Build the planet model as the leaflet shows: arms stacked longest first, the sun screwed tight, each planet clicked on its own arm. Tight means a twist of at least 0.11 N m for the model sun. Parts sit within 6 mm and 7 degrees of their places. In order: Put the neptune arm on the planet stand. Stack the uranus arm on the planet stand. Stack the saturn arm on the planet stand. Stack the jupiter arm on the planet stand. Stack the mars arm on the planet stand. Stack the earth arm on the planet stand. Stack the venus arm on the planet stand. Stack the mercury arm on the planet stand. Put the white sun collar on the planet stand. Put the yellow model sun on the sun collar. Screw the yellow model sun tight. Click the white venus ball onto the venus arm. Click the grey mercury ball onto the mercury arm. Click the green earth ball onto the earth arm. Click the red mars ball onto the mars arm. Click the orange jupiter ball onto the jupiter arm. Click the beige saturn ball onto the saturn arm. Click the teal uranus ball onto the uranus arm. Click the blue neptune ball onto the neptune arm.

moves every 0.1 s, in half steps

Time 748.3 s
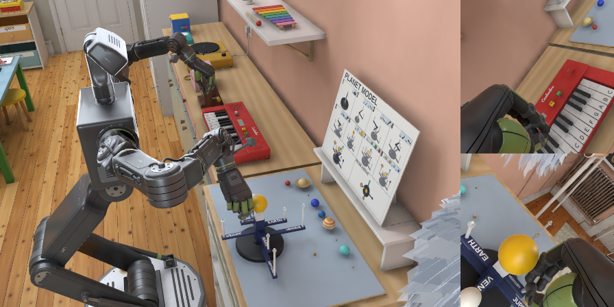C532 R494715507499600501546501411005t515536624i525557625m505555625r490543556l478541551e451653461 L463694674500600500402500520000t515457624i524449625m505449625r490459561l478460555e374667710

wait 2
Rt502513496i498493498m501494497
Rt499500500i500499500m500499500
Rt500498500i500502500m500502500
Rt500497500i500504500m499505500
Rt500491500i500511500m499512500r500499502l500499502
Rt501484500i499515500m500517500r500500504l500499504
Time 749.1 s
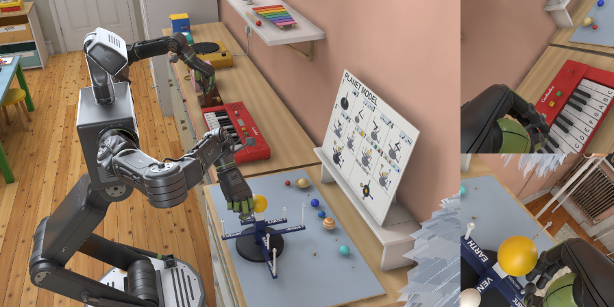C532 R494715507499600501546501411015t515531624i525562626m504561625r490543557l478541552e451653461 L463694674500600500402500520000t515457624i524449625m505449625r490459561l478460555e374667710

Rt500489500m501513500r500499504l500499503
Rt500495500i499506500r500497504l501499505
Rm501501500r500498504
Rm501500500r500498504l501499504
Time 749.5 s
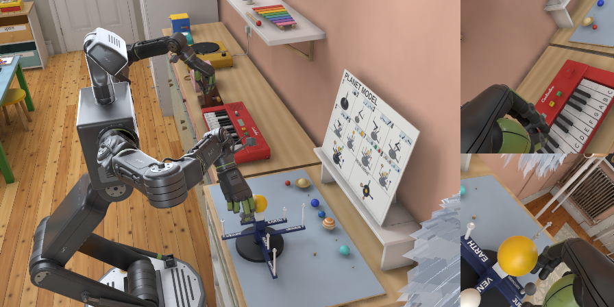C532 R494715507499600501546501411038t515520624i524573626m505573625r490540562l479539557e451653461 L463694674500600500402500520000t515457624i524449625m505449625r490459561l478460555e374667710

R498480500r500500502l500500502
R498446500r500500502e488480497
R502414500500498500500r500500502e485470501
R507390504500494500500e487464505
